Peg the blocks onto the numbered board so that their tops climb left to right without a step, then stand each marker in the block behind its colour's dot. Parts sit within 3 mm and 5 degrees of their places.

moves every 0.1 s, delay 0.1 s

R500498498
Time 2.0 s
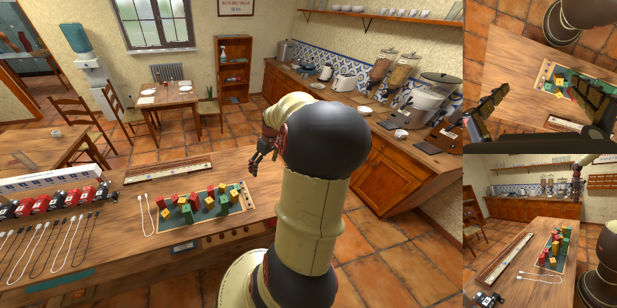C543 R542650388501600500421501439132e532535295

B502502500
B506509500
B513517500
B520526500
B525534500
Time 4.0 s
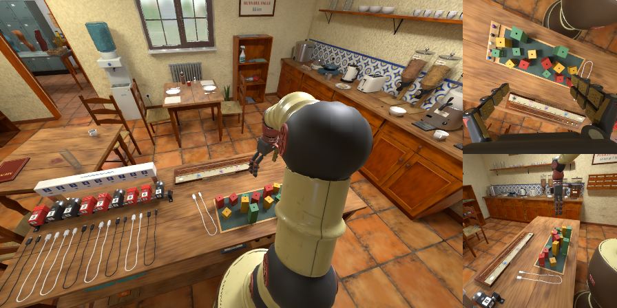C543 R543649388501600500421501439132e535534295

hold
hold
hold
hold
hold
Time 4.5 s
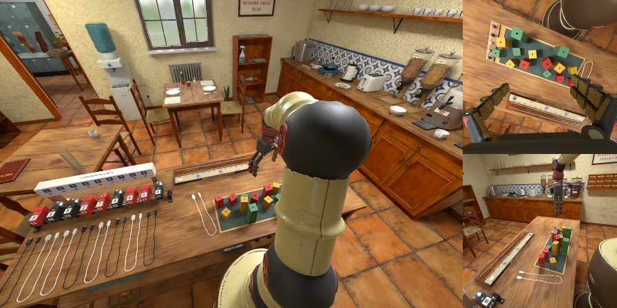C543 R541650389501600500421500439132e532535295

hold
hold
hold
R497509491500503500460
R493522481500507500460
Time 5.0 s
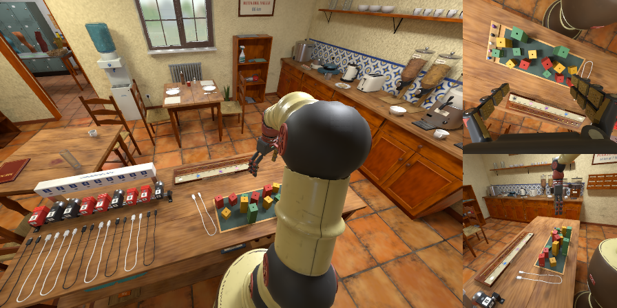C543 R542650388500600500420500440132e532535295

R488534464500513500460
R483540451500518500500
R481540446500520500500
R483535450500518501460
R489524465500513501460
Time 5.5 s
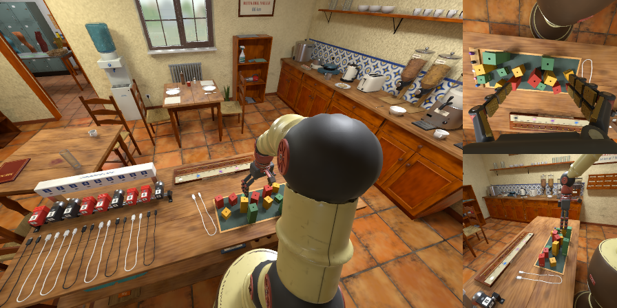C543 R534670367501600500406501465120e531535288

R494513480500508501460
R497504492500503501460
R500500497499500500461
R501499499499500500500
hold
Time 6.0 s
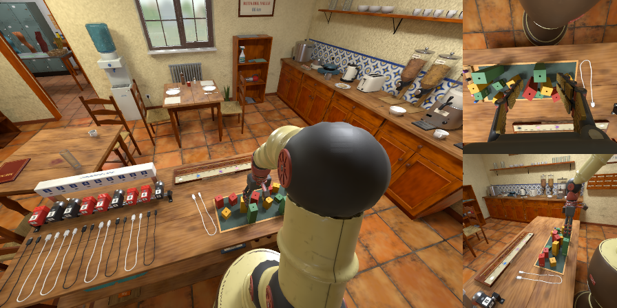C543 R531676360501600500403501475074e530535284

hold
hold
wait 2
R500498499
R500497499
hold
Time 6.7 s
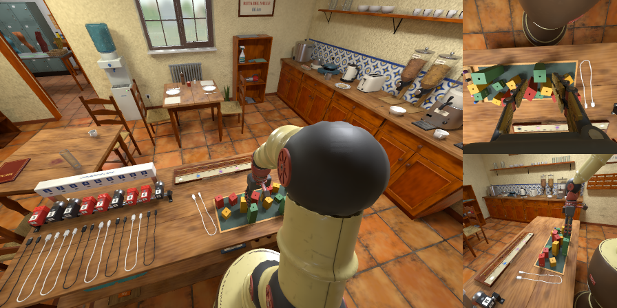C543 R531676360500600500403500475059e530535284

hold
hold
R501503499
R500508499
R500515500
R500521500
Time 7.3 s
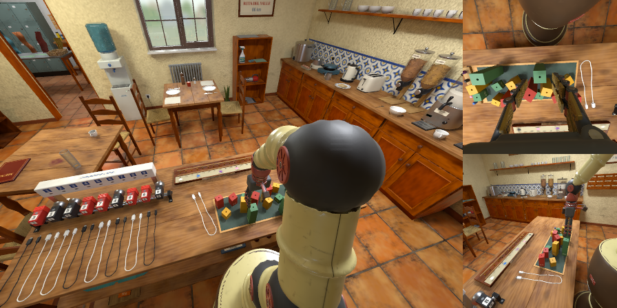C543 R531678360500600500403500475059e530536285

R501528499
R501531499
R501529499
R500523499
R500515498
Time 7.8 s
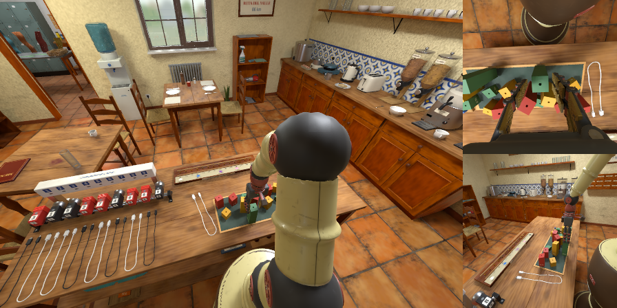C543 R531694360500600499403500475059e530540297

R500508498
hold
hold
hold
R500499499500500500460
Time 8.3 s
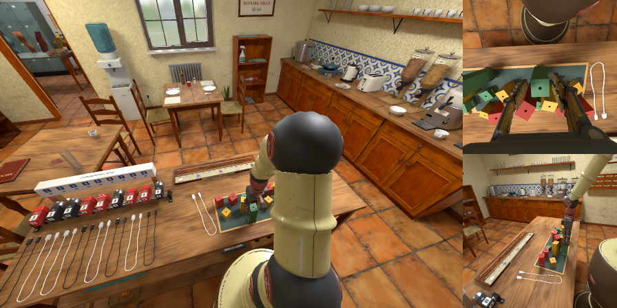C543 R531697360500600500403500475059e530542301

R500499499500500500460
R500499499500500500460
hold
R501498498501500500460
R501498498501500500460
R500498499500500500490
